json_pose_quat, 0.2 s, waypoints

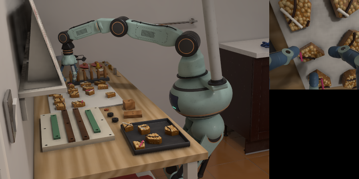R 599 -335 923, -1 0 -100, 61 79 -1, 56, tips 0 -36 146, 31 18 146, -31 18 147. Base. Camera 566 1704 1418, -16 -95 -28, -98 19 -6
{"arm": {"position": [0.599, -0.335, 0.923], "rotation": [0.002, -0.321, -0.947, 0.003], "gripper": 0.056, "thumb": [0.000, -0.036, 0.146], "index": [0.031, 0.018, 0.146], "middle": [-0.031, 0.018, 0.147]}, "base": [0.000, 0.000, 0.000]}

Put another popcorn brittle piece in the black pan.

{"arm": {"position": [0.604, -0.346, 0.920], "rotation": [-0.001, -0.322, -0.947, 0.004]}}
